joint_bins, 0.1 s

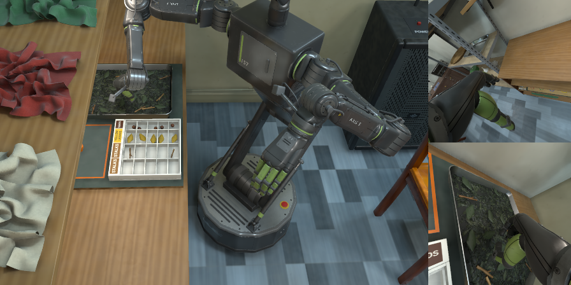R joints 93 53 -116 106 -112 105 -42, 403 -375 59, -21 -7 -98, 5 -100 6, 7, tips 17 31 106, 18 63 108, 6 43 74, -10 40 66, -22 39 60. L joints 112 71 -74 101 86 -93 29, 463 375 384, 0 0 -100, -100 0 0, 96, tips 15 12 123, 21 -106 124, 4 -106 125, -13 -107 122, -28 -104 102. Torso joints 443. Base. Camera 1019 697 1231, -47 -44 -77, -72 69 5

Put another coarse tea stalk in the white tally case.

129 146 128 134 124 127 138 18 128 128 128 128 128 128 128 128 128 128 128 128 128 128 128 128 128 128 128 128 128 128 255 128 128 128 128 128 128 128 128 128 128 128 128 128 128 128 128 128 128 128
